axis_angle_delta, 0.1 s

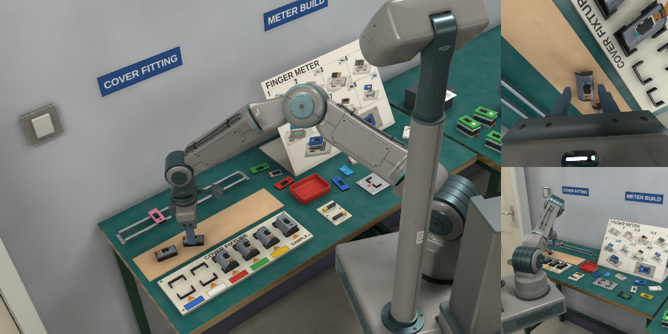R 370 554 39, 0 0 -100, -99 17 0, 47. Base. Camera -796 545 1174, 77 -11 -63, -21 -98 -8

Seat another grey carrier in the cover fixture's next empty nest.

position: 0.0 0.0 -1.8; rotation: 0.00 -0.02 -1.00 1.0
base: 0.0 0.0 0.0
